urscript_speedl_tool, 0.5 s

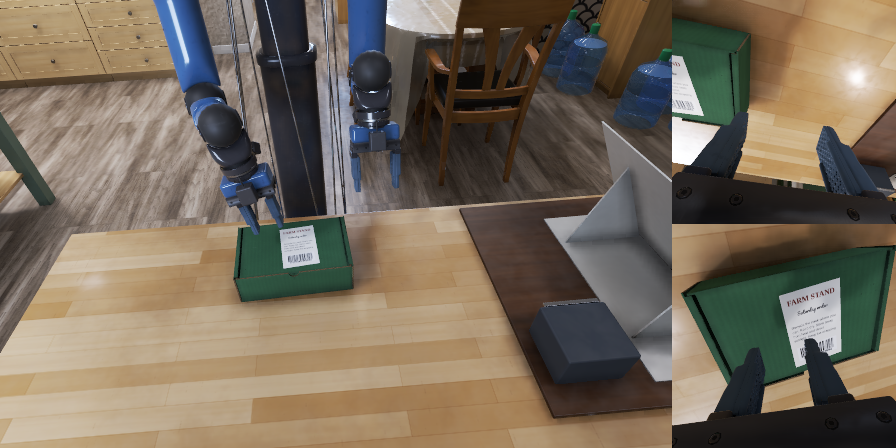R -168 565 628, 24 97 -10, 97 -22 12, 42. L 63 524 697, 4 94 -34, 99 0 11, 70. Base. Camera 705, -3 67 74, 100 4 0

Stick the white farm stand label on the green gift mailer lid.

speedl(in_tool([0.057, -0.204, -0.120, 0.33, -0.34, -0.05]), a=5) # right
rq_move(64) # right
speedl(in_tool([0.000, 0.000, 0.000, 0.00, 0.00, 0.00]), a=5) # left
rq_move(64) # left
set_base([0.000, 0.000, 0.000])
